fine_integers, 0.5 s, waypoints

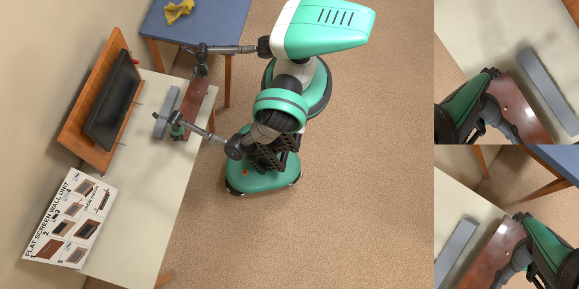R 504 -127 834, 11 71 -70, 6 -70 -71, 96, tips 15 -36 107, 21 129 107, 4 130 108, -13 131 105, -31 125 83. L 500 152 836, 15 -71 -68, -1 -69 72, 96, tips 15 36 106, 22 -129 107, 4 -130 108, -12 -131 104, -31 -125 83. Base. Camera 54 735 2302, 13 -34 -93, -95 -31 -2
50415,-12669,83382,-23443,-157,-1534,9600,1529,-3642,10671,2082,12942,10709,404,12975,10785,-1288,13123,10465,-3094,12509,8313,49956,15162,83554,23295,670,1792,9600,1530,3609,10584,2158,-12927,10722,442,-13029,10794,-1165,-13085,10423,-3095,-12493,8332,0,0,0

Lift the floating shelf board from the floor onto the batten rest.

50785,-11184,82613,-22955,-147,-1557,9600,1567,-3663,10679,2073,12411,11032,303,10567,11690,-1293,13107,10477,-3098,12526,8320,50468,13789,82858,22851,679,1841,9600,1454,3639,10611,2096,-12549,11005,434,-10258,11712,-1183,-12901,10593,-3100,-12549,8372,17,1,1
